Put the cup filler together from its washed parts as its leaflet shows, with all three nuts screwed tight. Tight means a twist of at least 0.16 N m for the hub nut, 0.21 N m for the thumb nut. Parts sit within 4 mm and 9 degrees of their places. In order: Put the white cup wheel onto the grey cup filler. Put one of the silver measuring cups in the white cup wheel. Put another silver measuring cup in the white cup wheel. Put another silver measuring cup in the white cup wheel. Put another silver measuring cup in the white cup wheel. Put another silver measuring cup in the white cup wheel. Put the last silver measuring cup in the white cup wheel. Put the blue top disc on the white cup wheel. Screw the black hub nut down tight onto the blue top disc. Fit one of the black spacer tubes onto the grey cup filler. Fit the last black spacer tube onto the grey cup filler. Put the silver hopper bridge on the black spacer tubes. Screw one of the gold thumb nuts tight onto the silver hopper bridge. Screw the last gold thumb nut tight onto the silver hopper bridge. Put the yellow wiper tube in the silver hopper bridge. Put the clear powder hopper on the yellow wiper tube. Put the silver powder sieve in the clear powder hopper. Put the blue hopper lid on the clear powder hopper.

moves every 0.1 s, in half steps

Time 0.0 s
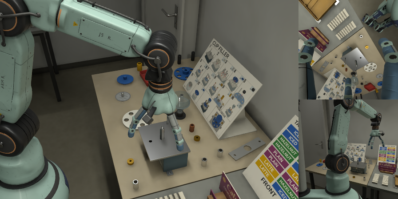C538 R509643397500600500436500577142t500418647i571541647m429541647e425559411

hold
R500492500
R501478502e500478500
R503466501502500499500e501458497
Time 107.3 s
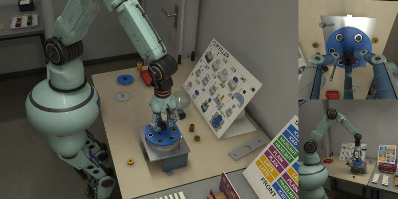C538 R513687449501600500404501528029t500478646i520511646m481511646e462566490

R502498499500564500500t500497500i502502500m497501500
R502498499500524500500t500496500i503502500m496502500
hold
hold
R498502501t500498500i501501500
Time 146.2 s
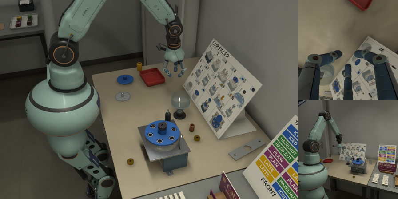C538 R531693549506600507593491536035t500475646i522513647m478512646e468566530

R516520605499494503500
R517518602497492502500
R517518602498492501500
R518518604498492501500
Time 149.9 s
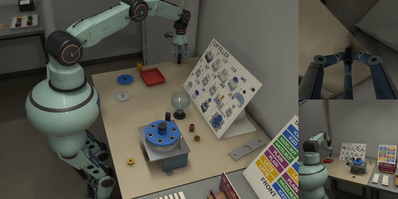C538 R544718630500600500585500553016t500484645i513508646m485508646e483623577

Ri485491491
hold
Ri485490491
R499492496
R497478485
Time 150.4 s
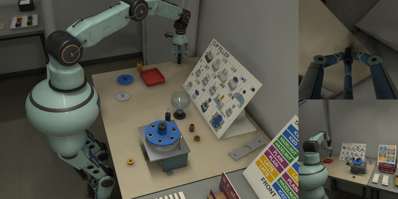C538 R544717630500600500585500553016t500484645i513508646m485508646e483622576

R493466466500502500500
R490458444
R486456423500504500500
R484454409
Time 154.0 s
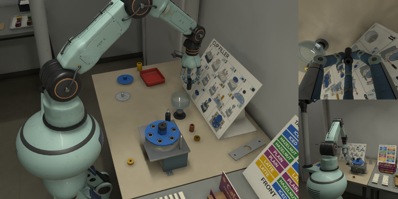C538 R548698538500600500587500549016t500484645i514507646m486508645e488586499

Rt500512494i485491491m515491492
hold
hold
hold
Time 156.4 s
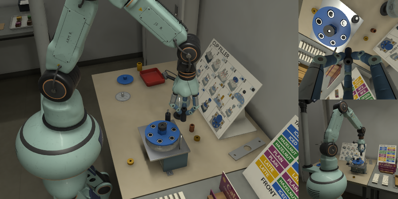C538 R532671449500600500594500535016t500484645i514507646m486508646e463556459

R486488420
R489494435498502501500
R492502452
R494510470497502499500
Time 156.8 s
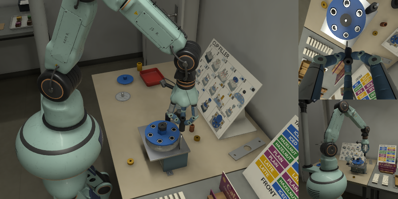C538 R529670437499600500594501534016t500484645i514507646m486508646e461556455

R497508485
hold
hold
hold
hold
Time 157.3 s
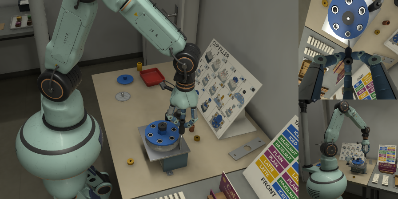C538 R529671435500600499594501534016t500484645i514507646m486508646e462556454

R500508500501500502500
R500514500503500501500
R500512500
R500508500
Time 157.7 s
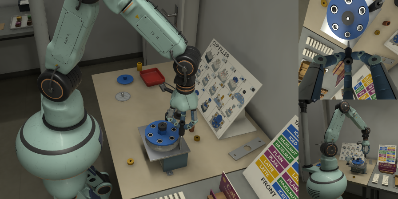C538 R529673435499600500594501534016t500484645i514507646m486508646e463556454

R498508501
R500510500
R500506500
hold
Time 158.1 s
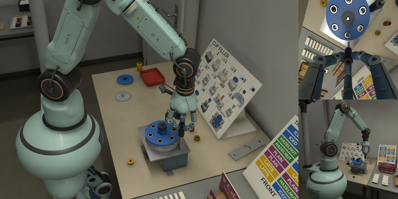C538 R529674435499600500594501534016t500484645i514507646m486508646e464557454

hold
hold
R500510500
R500520500
R500528500
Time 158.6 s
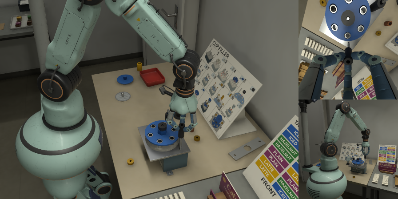C538 R529676435499600500594501534016t500484645i514507646m486508646e465557453

R500534500
R500544500
R500548500
R500550500
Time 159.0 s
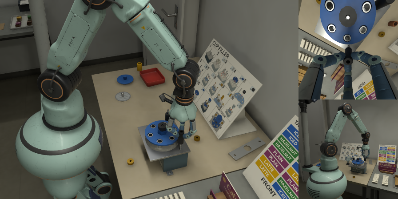C538 R529685435499600500594501534016t500484645i514508646m486508646e471561452

R502544499
R500532500
R500520500
hold
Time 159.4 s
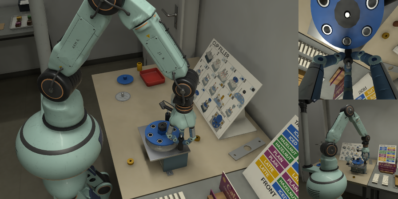C538 R529693435499600500594501534016t500484645i514507646m486507646e475564451

R500502500
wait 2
Rt500507497i492496496m508495496
Rt500499500i499500500m501500500
Rt500498500i502501500m498501500
Rt500496500i504502500m497502500
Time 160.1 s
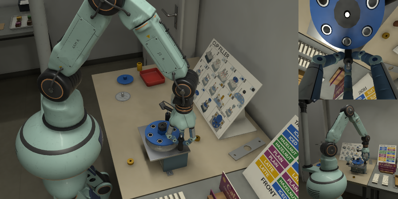C538 R529693435499600500594501534020t500482646i515509646m484509646e475564451

Rt500496500m497502500
hold
Ri503501500m498502500
Rt500498500i502501500m498502500
Rt500498501
Ri501501501
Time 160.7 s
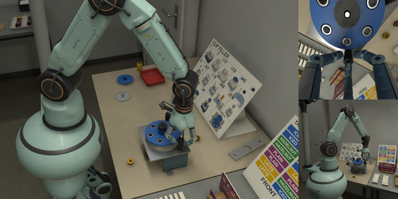C538 R529693435499600500594501534031t500477647i520511647m480512646e475564451

hold
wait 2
R500482500
R500464500
R500456500
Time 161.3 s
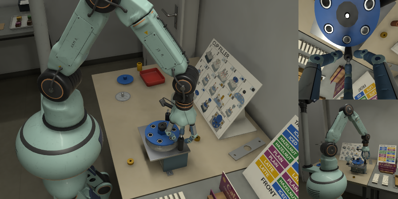C538 R529689435499600500594500534031t500477647i520512647m480512646e473562452

R500460500
R500474500
R500492500
hold
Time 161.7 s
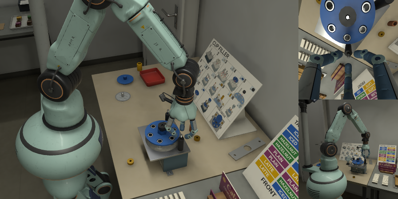C538 R529684435499600500594500534031t500477647i520512647m480512646e469560452

hold
Rt500499500i501501500m499500501
Rt500491503i507505502m492504503
Rt500473506i524514505m476514506
Rt500459503i540523502m460523502
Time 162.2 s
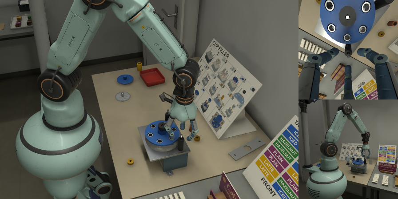C538 R529684435499600500594501534064t500459652i534520651m466520651e469560452

Rt500454497i542524497m458524497
Ri530517495m470517495
Rt500481496
Rt500492498
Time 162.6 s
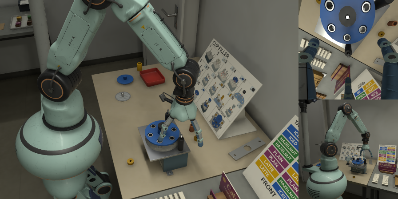C538 R529684435499600500594501534142t500420648i569540648m431540648e469560452

hold
R502498499500502500500t500506500i495497499m505498499
R509488503500514500500t500513500i490494500m510494500
R521478505501526502500m509495499
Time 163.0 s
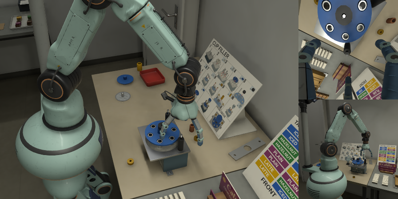C538 R530682436499600500596500530135t500424647i565538647m435538647e469560452

R532482507499534503500t500509499i491495499m509495499
R539492507499538503500t500506499i491495499m509495499
R544498508498538501500t500505500i491495500m510494500
R544504508500538500500t500506500i490494500m511494500
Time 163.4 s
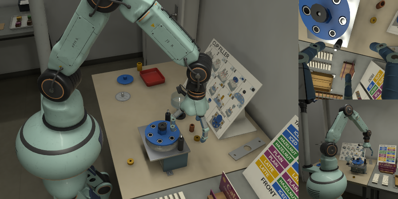C538 R539680437498600500600502499108t500435647i553531647m448530646e473562453

R543506509501538502500t500507500i489494500m511494500
R544506508501538502500t500508500i490494500m510494500
R546508510501538502500t500508500i490494499m510494498
R544508511500538500500t500508500i490494495m510494495
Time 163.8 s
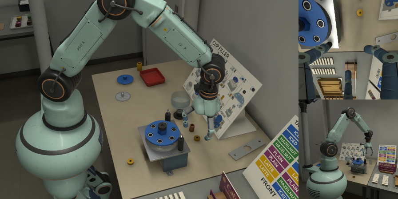C538 R549682440496600502595504470083t500445647i540523646m460523645e481567452

R543508509500538500500t500508500i496497499m504498499
R544508508500538500500t500509500i496498496m504498497
R543508509501538502500t500511496i498499498
R543508509501538502500t500501500i496498498m504497498
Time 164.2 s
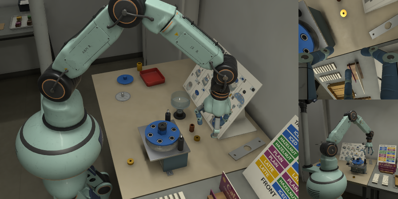C538 R558683442495600503583505444066t500457645i535520642m466520642e488573452

R542508508502538499500t500506500i491495497m508495497
R544508508502538499500t500503500i498499500m502499500
R543508509501536502500t500510497i494496498m506497498
R543508509501538502500t500513496i490494497m510495497
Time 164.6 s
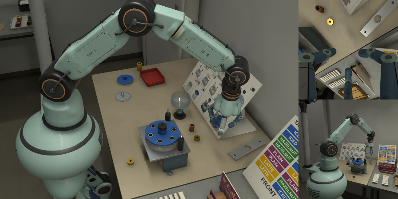C538 R568685444496600505563506423053t500463644i529516641m471517640e494580452

R544508508502538499500t500512496i488493495m512493495
R543510509502538499500t500496500i505503501m495503501
R543510509502538499500t500491499i512507503m488507503
R543510509503538501500
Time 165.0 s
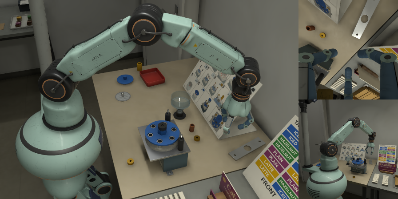C538 R577687446497600507539508408055t500463642i530517641m470518641e500587452

R543510509503538501500
R541512511502538499500t500500499
R542514512502538499500
R541514513502538499500
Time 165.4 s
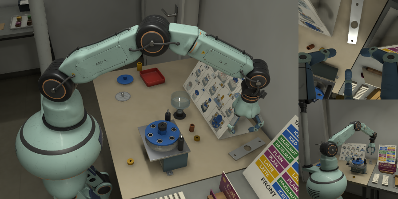C538 R586690448499600509510509401062t500462641i534519641m466520641e505596452

R540516512502538499500t500499501
R539518514502538499500
R536520514502536499500
R533522516502538499500
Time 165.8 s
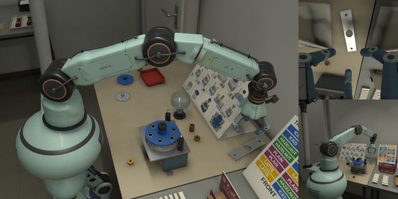C538 R595694451502599510482510402063t500461642i534519641m466520641e510606453

R529530517502538499500
R523536516502538499500
R518538512502538499500
R514540510502538499500
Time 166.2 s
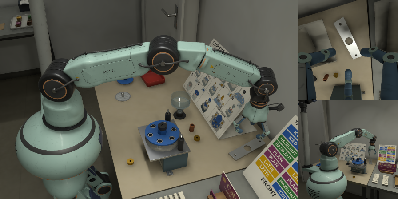C538 R600702455505599510454511412063t500461642i534519641m466520641e513614454

R512544506502538499500
R509544506501538497500
R506544505501538497500
R505542504501536497500
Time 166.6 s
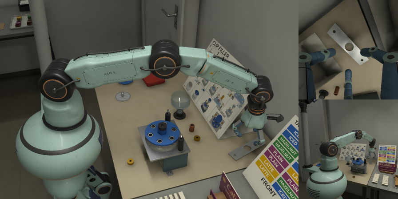C538 R601711456509599509431512429063t500461642i534519641m466520641e514619455

R504546502502536499500
R501546502502536499500
R501540502501526497500
R500534500499514498500
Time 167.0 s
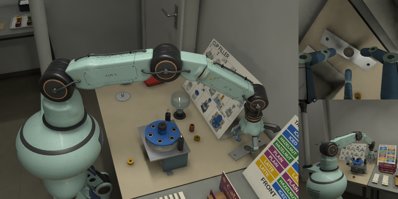C538 R602721456512599507417514446063t500461642i534519641m466520641e515623456

R500520500500506500500
hold
hold
R500500500
R500502500
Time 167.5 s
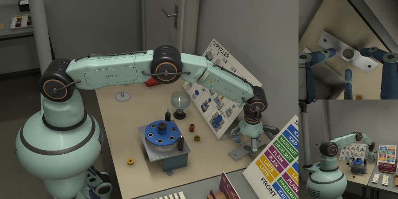C538 R602722456512599507416514447063t500461642i534519641m466520641e515624456

R500514500
R500524500
R500528500
R500522500
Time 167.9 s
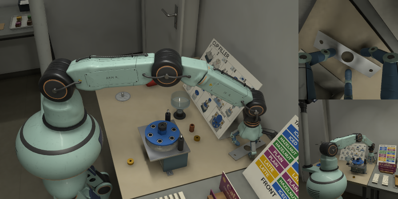C538 R602726456511599507416514447063t500461642i534519641m466520641e516627456

R500516500
R500510500t500502498i496498494m504497494
R500510500t500505494
R500514500t500506497i494497499m506497499
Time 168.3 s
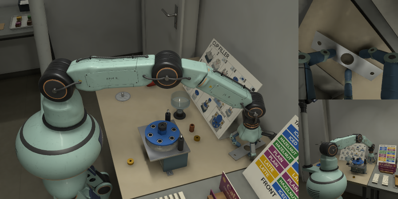C538 R602729456512599507416514447055t500463638i530517636m470517636e516629456

R499516498t500513495i488493497m512493497
R497514499t500518493i480488491m520488491
R496514498t500520491i478487487m524487487
Rt500512495m522489488
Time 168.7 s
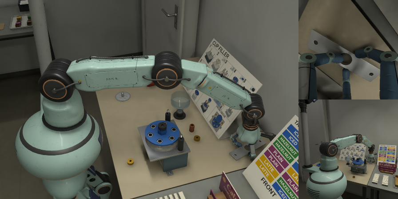C538 R602730456512599508416514448034t500482630i527508635m472508635e516630456

Rt500503499i479495490m522494490
R501506502t500499503i479497491
Rm521496491
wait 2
Rt500500499
hold
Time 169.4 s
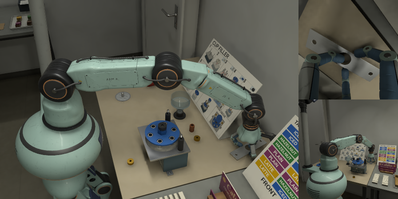C538 R602730456512599507416514447034t500482632i527506635m473507635e516630456

hold
hold
Rt500500501
hold
hold
hold
Rt500500499
hold
hold
hold
Rt500500501
hold
hold
hold
Rt500500499
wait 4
Rt500500501
hold
R500498500
R500482500500498500500
R499456498500492500500
R494430495499482498500t500500499
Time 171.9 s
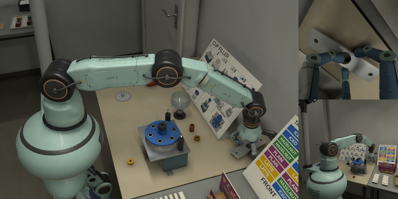C538 R602726456511599508418514445033t500482632i527506635m473507635e516627456

R484414487499474498500
R475404478500468500500m521497490
R463404467501464502500
R449414455500464500500
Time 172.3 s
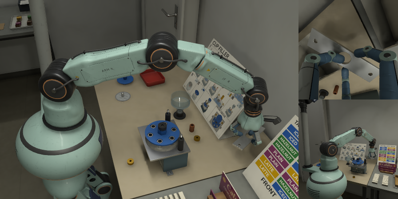C538 R598709453511599509430514430033t500482631i527506635m473507635e511609453

R438428445500464500500
R430442437498464501500
R423454434498464501500
R415460440501464502500
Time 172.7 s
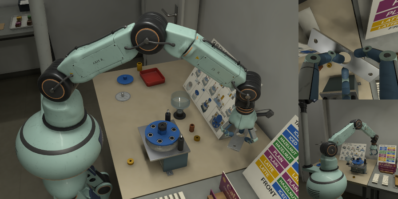C538 R584694440509599511451514414033t500482631i527506635m473507635e501590447

R409462453501464502500
R402462468498462501500
R397460488498462501500
R398460510499464503500
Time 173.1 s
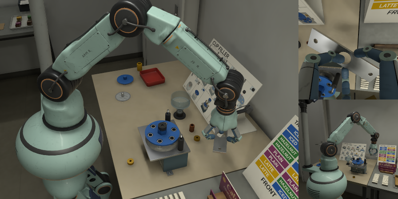C538 R561685431506599513480514403033t500482631i527506635m473507635e488575445

R403464528499464503500
R404466544501464502500
R409472555501464502500
R413480557501466502500
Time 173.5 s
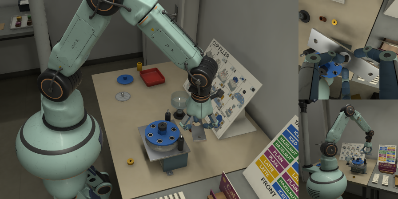C538 R540678440502599514507514401033t500482631i527506635m473507635e473562451

R420494553501468502500
R437512543501472502500
R454526532499478503500
R475532517501488502500
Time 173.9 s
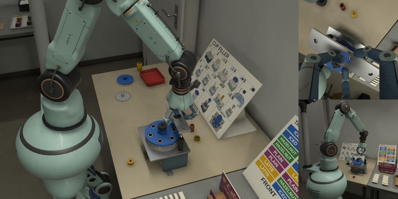C538 R526680449499599514527513405033t500482631i527506635m473507635e465557455

R490528507500494500500
R497514502
hold
R500500500
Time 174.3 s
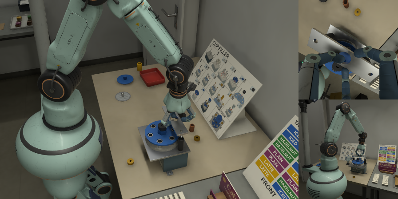C538 R524683450499599513530513405033t500482631i527506635m473507635e466558455

hold
hold
hold
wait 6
R500500500505500504500
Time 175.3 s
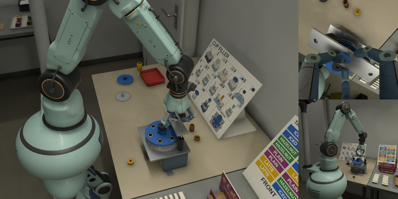C538 R524683450498599514530514406033t500482631i527506635m473507635e467558455

R502500499509500506500
R502502496
R501506497
R498508501
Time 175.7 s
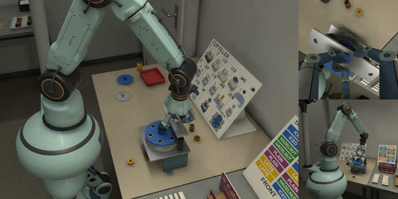C538 R525684450496598517529518406033t500482631i527506635m473507635e469559454

R498506501
R500506500
R500508500
R500506500
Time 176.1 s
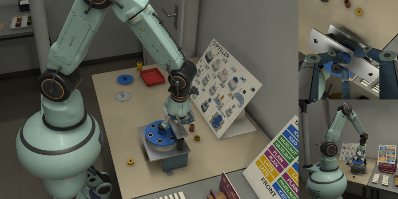C538 R524686450496598517529518406033t500482631i527506635m473507635e470560454

hold
hold
hold
hold
hold
R498498501
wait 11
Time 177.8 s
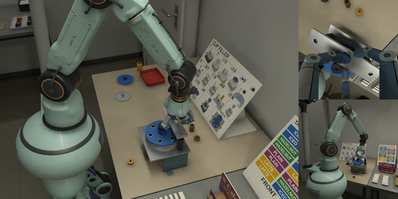C538 R524686450496598517529518406033t500482631i527506635m473507635e470560454

R500508500
R500518500
R500522500
R500518500
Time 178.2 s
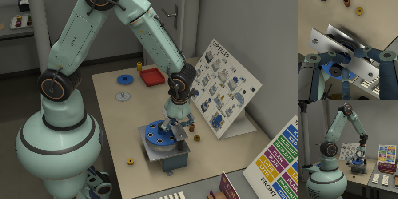C538 R524689450496598517529518406033t500482631i527506635m473507635e472561453

R500510500
Rt500500501
Rm521497491
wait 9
Rt500500499i480496491m520495491
Rt500497500i484498493m515498493
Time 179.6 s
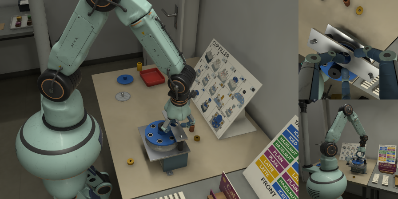C538 R524690450496598517529518406033t500482632i528506635m473506635e473562453

Rt500490501i494504497m506504497
Rt500485503i501509499m498508499
Ri503510500m497509500
Ri502509500m497509500
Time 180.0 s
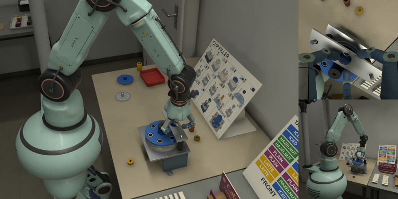C538 R524690450496598517529518406048t500470633i530514635m470513634e473562453

Rt500494502i501507500m498507500
Ri500503500m500503500
Rt500493504i502502504m499502504
R500498500t500491505m499500504
